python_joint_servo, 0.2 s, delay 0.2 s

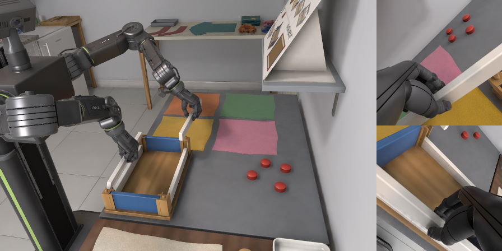R joints 112 27 -119 127 76 -67 102, 389 -48 95, -33 0 -95, 95 -1 -33, 9, tips 12 26 104, 19 47 105, 5 48 105, -8 36 47, -18 35 43. L joints 110 47 -120 107 62 -54 72, 572 196 126, 1 0 -100, -100 1 -1, 9, tips 13 -26 105, 21 -47 106, 6 -49 105, -8 -36 47, -18 -35 43. Torso joints 644. Base. Camera 812 -799 713, -21 83 -52, 98 21 -7
right.servo_j([1.958, 0.466, -2.071, 2.213, 1.331, -1.162, 1.788])
right.gripper.move(0.009)
right.move_thumb(0.012, 0.026, 0.104)
right.move_index(0.019, 0.047, 0.105)
right.move_middle(0.005, 0.048, 0.105)
right.move_ring(-0.008, 0.036, 0.047)
right.move_little(-0.018, 0.035, 0.043)
left.servo_j([1.928, 0.828, -2.101, 1.870, 1.079, -0.945, 1.257])
left.gripper.move(0.009)
left.move_thumb(0.013, -0.026, 0.105)
left.move_index(0.021, -0.047, 0.106)
left.move_middle(0.006, -0.049, 0.105)
left.move_ring(-0.008, -0.036, 0.047)
left.move_little(-0.018, -0.035, 0.043)
torso.move(0.644)
base.move(0.000, 0.000, 0.000)

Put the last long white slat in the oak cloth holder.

right.servo_j([1.963, 0.456, -2.085, 2.279, 1.204, -1.190, 1.907])
right.gripper.move(0.000)
right.move_thumb(0.015, 0.043, 0.098)
right.move_index(0.017, 0.036, 0.101)
right.move_middle(0.004, 0.040, 0.102)
right.move_ring(-0.008, 0.035, 0.048)
right.move_little(-0.018, 0.035, 0.042)
left.servo_j([1.929, 0.828, -2.100, 1.871, 1.079, -0.945, 1.257])
left.gripper.move(0.000)
left.move_thumb(0.019, -0.047, 0.098)
left.move_index(0.017, -0.033, 0.100)
left.move_middle(0.005, -0.044, 0.103)
left.move_ring(-0.008, -0.035, 0.047)
left.move_little(-0.018, -0.034, 0.043)
